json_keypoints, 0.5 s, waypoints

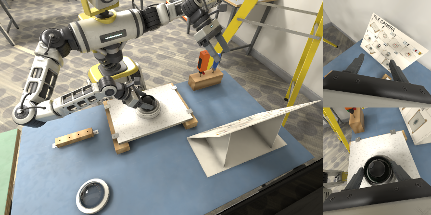R 335 25 121, 8 70 -71, 99 -12 0, 76. L 453 305 339, 72 26 -64, 34 -94 0, 72. Base. Camera 814 -197 705, -54 34 -77, 53 85 1
{"right": {"points": [325.1, -59.7, 205.4, 287.3, 30.3, 120.6, 383.0, 18.8, 120.6]}, "left": {"points": [366.5, 272.9, 415.8, 468.5, 261.6, 338.4, 436.9, 347.7, 338.7]}, "base": [0.0, 0.0, 0.000]}

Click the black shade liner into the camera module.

{"right": {"points": [324.6, -60.1, 199.0, 291.7, 29.3, 114.2, 377.5, 18.9, 114.1]}, "left": {"points": [366.5, 272.8, 415.9, 468.4, 261.4, 338.5, 436.9, 347.6, 338.7]}, "base": [-0.2, 0.0, 0.000]}
